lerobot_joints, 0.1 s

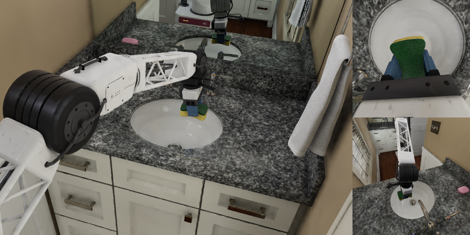R joints 12 41 12 58 -11 67 82, 1118 -269 978, 0 -17 -98, -100 0 0, 48. Camera 106 -446 1730, 77 19 -62, 28 -96 5
{"j1.pos": 12.2, "j2.pos": 41.3, "j3.pos": 11.8, "j4.pos": 57.8, "j5.pos": -10.7, "j6.pos": 67.3, "j7.pos": 82.0, "grip.pos": 51}

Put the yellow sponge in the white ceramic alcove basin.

{"j1.pos": 12.1, "j2.pos": 41.3, "j3.pos": 11.8, "j4.pos": 57.8, "j5.pos": -10.6, "j6.pos": 67.3, "j7.pos": 82.1, "grip.pos": 48}
